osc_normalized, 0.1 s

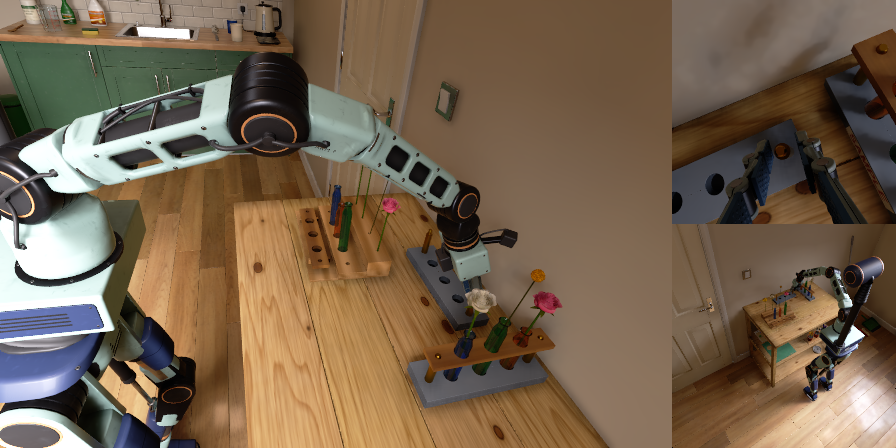R 779 -72 923, 44 -4 -90, -10 -100 -1, 30. Base. Camera 319 -539 1491, 22 78 -58, 97 -21 9

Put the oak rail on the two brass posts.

[-0.028, 0.005, 0.049, 0.000, 0.000, 0.000, 0.56, 0.000, 0.000, 0.000]
